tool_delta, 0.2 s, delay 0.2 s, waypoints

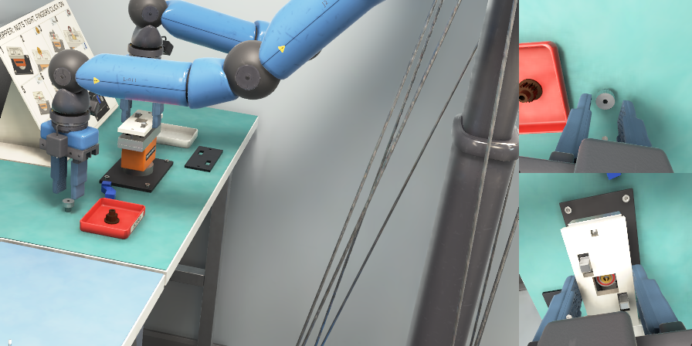R -178 557 1516, 0 100 0, -98 0 18, 55. L -279 634 1313, 0 100 0, -91 0 42, 30. Base. Camera 1541, 5 39 92, 99 -12 0

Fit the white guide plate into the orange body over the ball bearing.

R500501502500500500490 L500500500500500500500 B500500500
